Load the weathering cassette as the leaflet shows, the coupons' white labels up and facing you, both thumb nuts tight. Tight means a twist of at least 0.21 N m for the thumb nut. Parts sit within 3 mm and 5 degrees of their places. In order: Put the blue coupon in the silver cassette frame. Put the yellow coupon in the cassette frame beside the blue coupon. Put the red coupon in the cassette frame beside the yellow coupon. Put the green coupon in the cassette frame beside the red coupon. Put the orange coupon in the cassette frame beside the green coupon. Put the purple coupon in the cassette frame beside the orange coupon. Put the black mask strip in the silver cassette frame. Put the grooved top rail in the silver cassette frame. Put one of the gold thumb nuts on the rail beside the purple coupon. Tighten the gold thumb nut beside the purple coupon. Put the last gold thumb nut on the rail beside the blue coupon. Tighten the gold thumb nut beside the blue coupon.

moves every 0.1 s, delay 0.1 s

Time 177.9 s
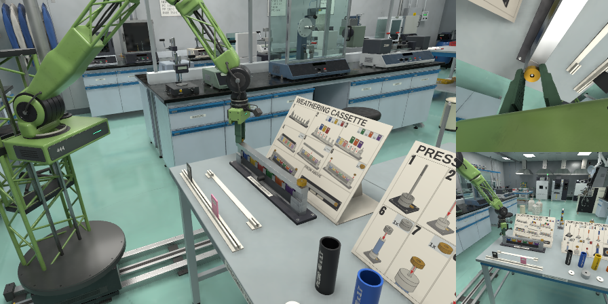C523 R510600514500600500461500408028e439447523

R500500500500502500500
R500500500500511500500
R500500500500522500500
R500500500500531500500
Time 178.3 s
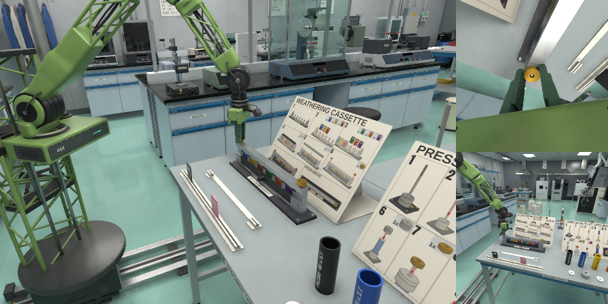C523 R510600514500600500454500411027e439447523

R500500500500537500500
R500500500500538500500
R500500500500538500500
R500500500500538500500
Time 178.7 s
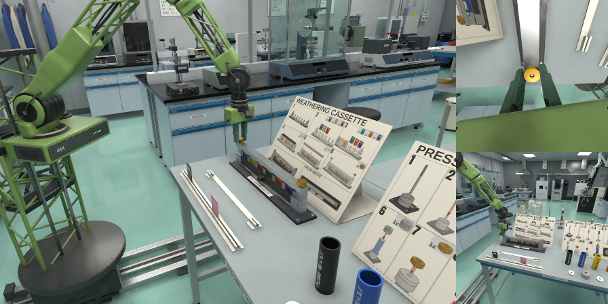C523 R510600514500600500416500446027e439447523

R500500501500538500500
R501500501500538500500
R501500501501538500500
R501500500500539500500
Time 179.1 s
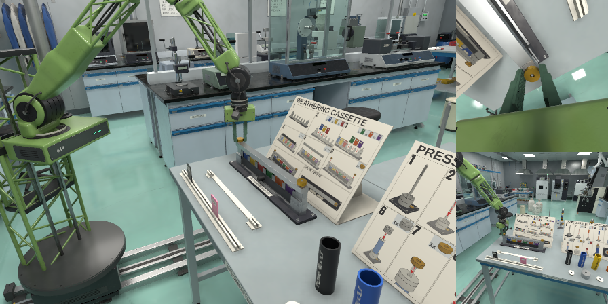C523 R510600514500600500400500502027e439447523

R501500500500539500500
R501500501500538500500
R502500501500538499500
R502500501500538499500
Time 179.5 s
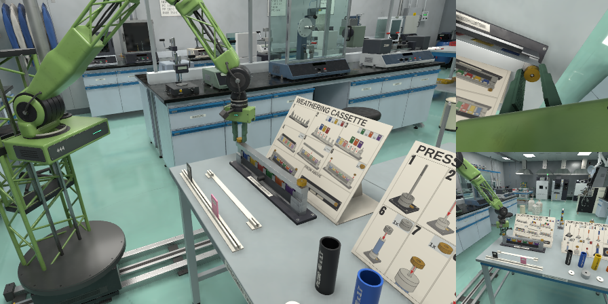C523 R510600514500600500418500558027e439447523

R502500500500538499500
R502500500500538499500
R502500500500538499500
R502500500500539499500
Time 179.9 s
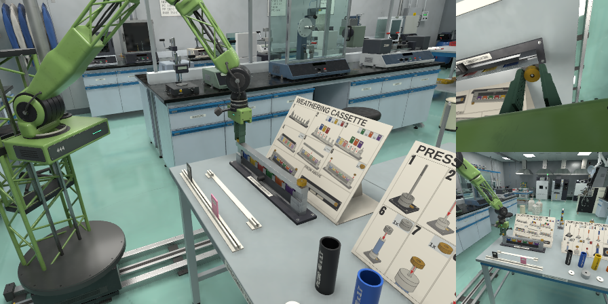C523 R510600515500600500464500593027e439447523

R502500500500539499500
R502500500500538499500
R502500500500538500500
R502500499500538500500
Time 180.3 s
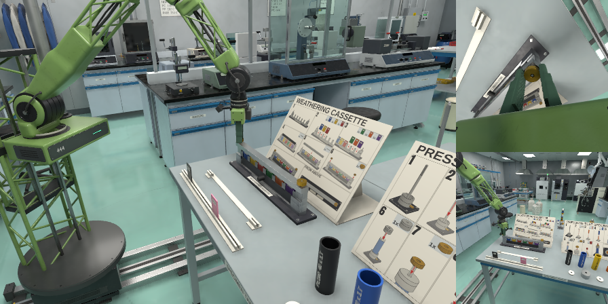C523 R510600515500600500522500597027e439447523

R502500499500538499500
R502500499500538499500
R502500499500538499500
R502500499500539500500
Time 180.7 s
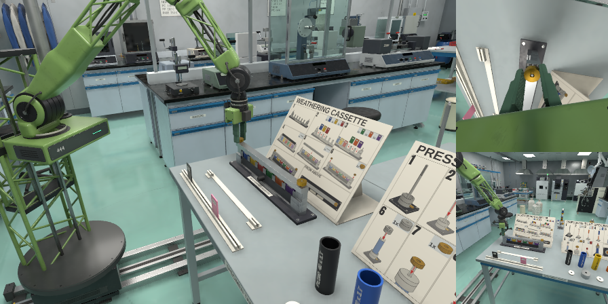C523 R510600515500600500573500569027e439447523

R502500499500539500500
R502500499500538499500
R501500499499538499500
R501500500500539500500
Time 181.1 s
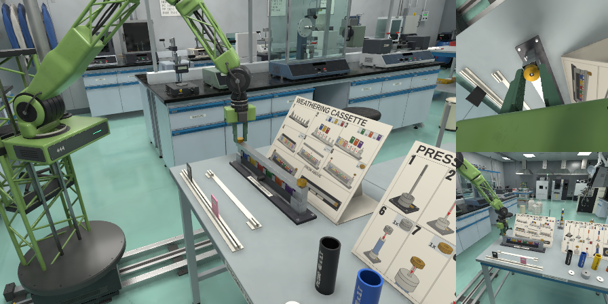C523 R510600514500600500599500517027e439447522

R501500500500539500500
R501500500500539500500
R501500501500539500500
R501500500500535500500
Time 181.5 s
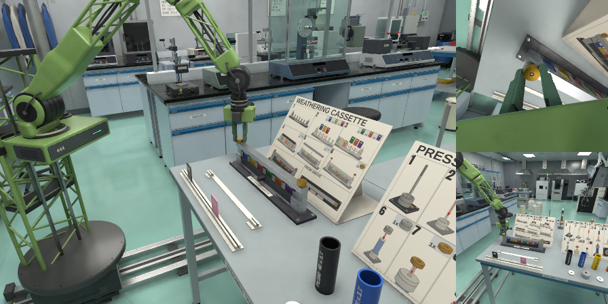C523 R510600514500600500591500460028e439447523

R501500500500528499500
R501500500500516499500
hold
hold
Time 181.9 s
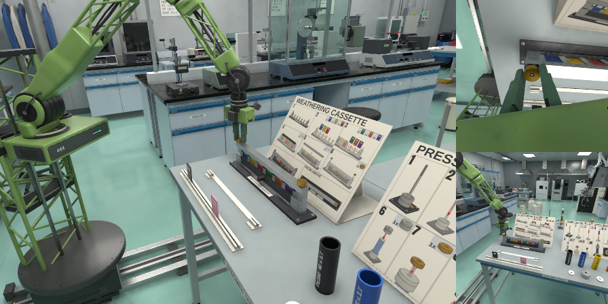C523 R510600515501600500568500427027e439447523

R501500499500506500500
R501500499500511500500
R501500499500513500500
R501500499500513500500
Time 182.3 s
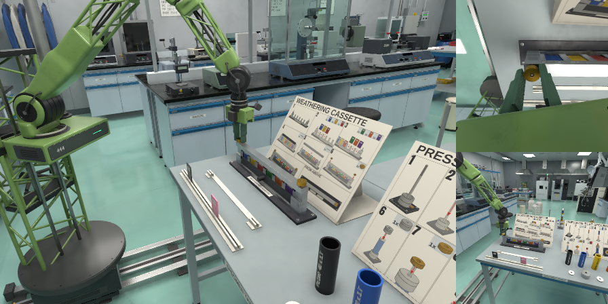C523 R510600515500600500562500422027e439447523

R501500499500508500500
hold
hold
R501500499499506500500
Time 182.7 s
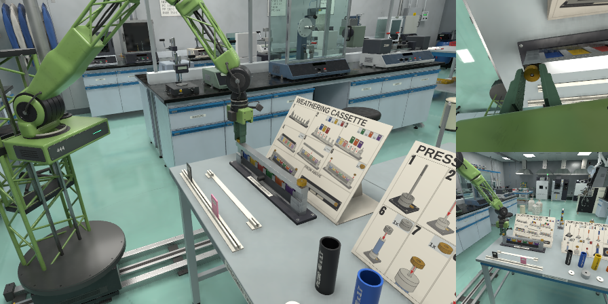C523 R510600515500600500552500415027e439447523

R501500499499511500500
R501500499500512499500
R501500499500512499500
R501500499500508500500
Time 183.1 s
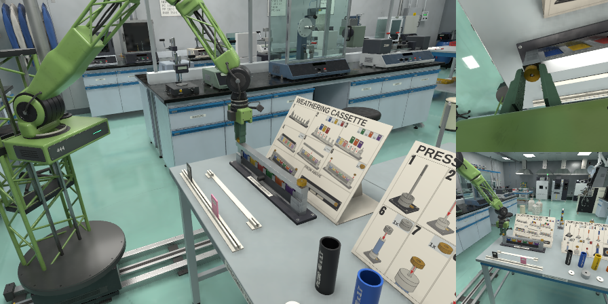C523 R510600515500600500541500409027e439447523

hold
hold
R501500499500505500500
R501500499500511500500
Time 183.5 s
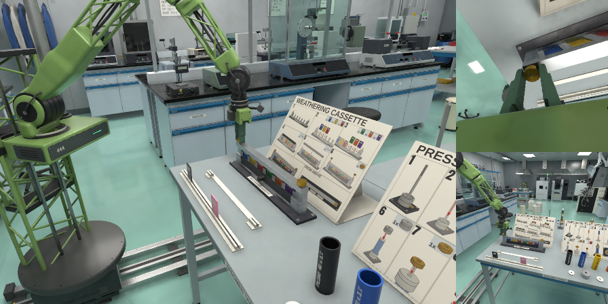C523 R510600515500600500535500406026e439447523

R500500499500513500500
R500500499500512500500
R500500499500508500500
hold
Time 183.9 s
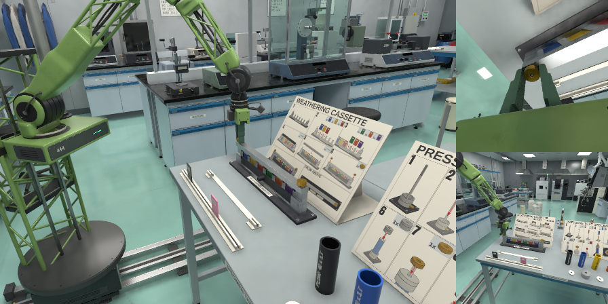C523 R510600515500600500519500402027e439447523

hold
R501500499500501500510
R501500499500501500509
hold
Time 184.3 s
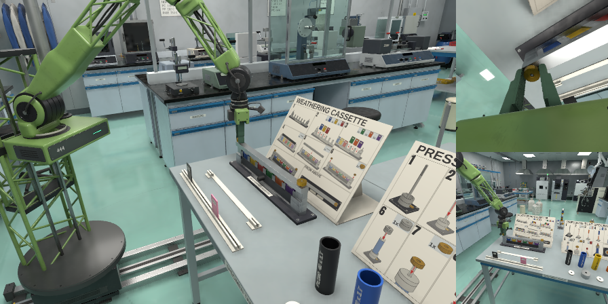C523 R510600515500600501517501401028e439447523

hold
R500500500499498499500
R500500500499489499500
R499500501500479500500
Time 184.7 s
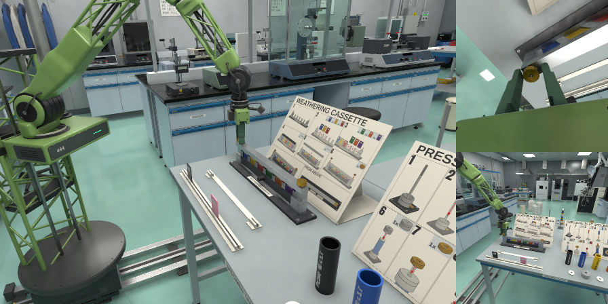C523 R510601514501600500517500402036e439447523

R499500500500470501500
R500500500500465500500
R500500500500464500500
R500500500500464500500
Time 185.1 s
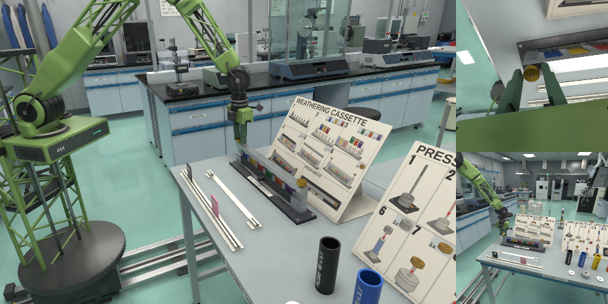C523 R510600515501600500557500418036e439447523

R500500500500463500500
R500500500500463500500
R500500500500464500500
R500500500500464500500
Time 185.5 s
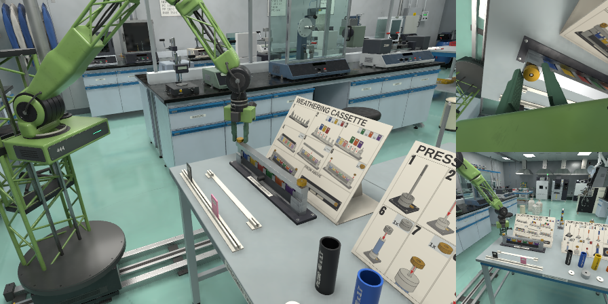C523 R510600514500600500592500461036e439447523

R500500500500463500500
R500500500500463500500
R500500500500464500500
R500500500500465500500
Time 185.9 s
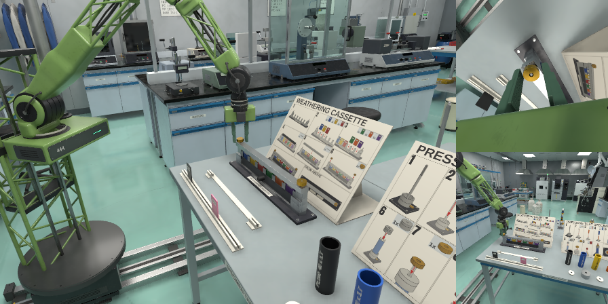C523 R510600515501600500599499516036e439447523

R500500500500468500500
R500500500500474500500
R500500500500485500500
hold
